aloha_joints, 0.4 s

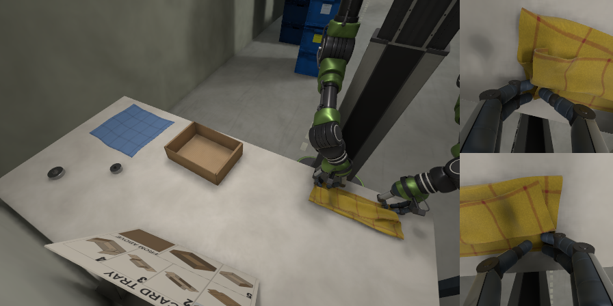R joints -18 1 75 41 -72 91, 421 -40 17, -1 0 -100, 9 -100 0, 13, tips 0 -15 143, 12 15 145, -12 15 145. L joints 4 -11 87 41 -71 90, 393 172 15, 0 0 -100, 28 -96 0, 8, tips 0 12 142, 12 -12 144, -12 -13 144. Torso joints 791. Base. Camera 968 -90 693, -54 -37 -76, -56 83 -2
[0.063, -0.185, 1.513, 0.723, -1.242, 1.572, 0.06, 0.000, 0.012, 0.142, 0.012, -0.012, 0.144, -0.012, -0.013, 0.144, -0.307, 0.014, 1.317, 0.720, -1.259, 1.586, 0.10, 0.000, -0.015, 0.143, 0.012, 0.015, 0.145, -0.012, 0.015, 0.145, 0.791, 0.000, 0.000, 0.000]

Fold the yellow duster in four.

[0.060, -0.187, 1.514, 0.723, -1.240, 1.574, 0.07, 0.000, 0.013, 0.144, 0.012, -0.012, 0.145, -0.012, -0.013, 0.145, -0.309, 0.013, 1.317, 0.720, -1.258, 1.587, 0.17, 0.000, -0.019, 0.145, 0.012, 0.018, 0.146, -0.012, 0.018, 0.146, 0.792, 0.000, 0.000, 0.000]
